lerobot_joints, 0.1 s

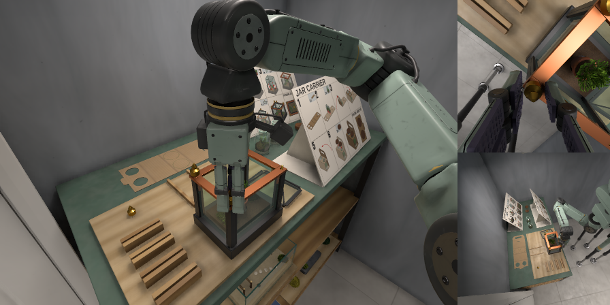R joints 48 106 -62 127 120 -102 44, 532 111 177, 0 -1 -100, 68 -74 1, 26. Torso joints 605. Base. Camera 312 295 444, 66 -53 -53, -63 -77 -1
{"j1.pos": 48.1, "j2.pos": 105.7, "j3.pos": -62.3, "j4.pos": 127.3, "j5.pos": 119.6, "j6.pos": -101.6, "j7.pos": 43.5, "grip.pos": 22, "t1.pos": 604.7, "forward.pos": 0.0, "left.pos": 0.0, "turn_left.pos": 0.0}

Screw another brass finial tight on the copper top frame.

{"j1.pos": 47.6, "j2.pos": 104.7, "j3.pos": -62.2, "j4.pos": 127.1, "j5.pos": 119.1, "j6.pos": -102.0, "j7.pos": 13.9, "grip.pos": 22, "t1.pos": 603.8, "forward.pos": 0.0, "left.pos": -0.1, "turn_left.pos": 0.0}
